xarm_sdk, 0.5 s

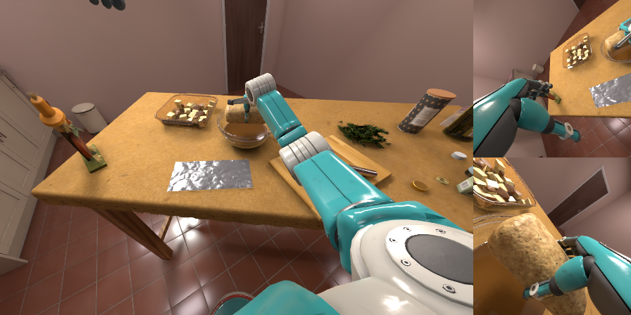R 504 -326 126, 22 -2 -97, 86 -47 21, 63, tips 11 -8 81, 14 65 83, 3 65 83, -8 64 81, -19 62 71. L 344 -55 405, 0 0 -100, -100 0 0, 63, tips 10 8 81, 14 -69 82, 3 -70 83, -8 -70 80, -19 -69 68. Camera 98 -45 405, 60 -36 -71, -52 -86 0
right.set_servo_cartesian([503.9, -326.2, 125.5, 168.1, -4.8, 62.4])
right.set_gripper_position(846)
right.move_thumb(11.0, -8.2, 80.9)
right.move_index(13.7, 64.9, 82.7)
right.move_middle(2.6, 64.8, 83.2)
right.move_ring(-8.3, 63.9, 81.3)
right.move_little(-18.7, 61.9, 71.0)
left.set_servo_cartesian([343.6, -55.1, 405.2, 179.9, 0.1, -89.9])
left.set_gripper_position(850)
left.move_thumb(9.9, 7.6, 81.3)
left.move_index(13.9, -69.4, 82.1)
left.move_middle(2.6, -69.7, 82.7)
left.move_ring(-8.3, -70.2, 80.2)
left.move_little(-18.6, -68.7, 67.6)

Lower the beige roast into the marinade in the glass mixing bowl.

right.set_servo_cartesian([503.8, -326.7, 75.7, 167.7, -4.8, 62.0])
right.set_gripper_position(649)
right.move_thumb(6.5, 12.7, 81.8)
right.move_index(13.8, 47.3, 83.5)
right.move_middle(3.1, 54.7, 83.0)
right.move_ring(-8.0, 59.3, 81.8)
right.move_little(-17.6, 57.1, 72.7)
left.set_servo_cartesian([343.6, -55.1, 405.3, 179.9, 0.1, -89.9])
